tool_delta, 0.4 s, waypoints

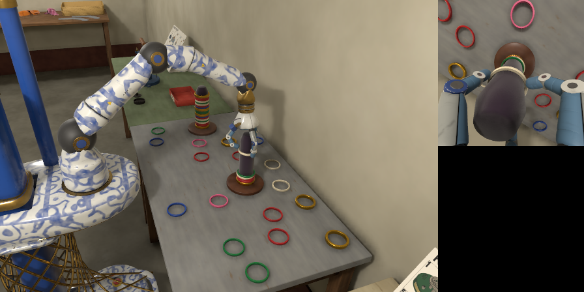R 115 673 1089, 6 99 -12, -40 13 91, 62, tips 0 -48 149, 29 18 133, -29 19 133. Base. Camera 837, 1 52 85, 100 -2 0

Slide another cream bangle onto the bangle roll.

R500500498500500500485t500502500i499499500m501499500 B500500500
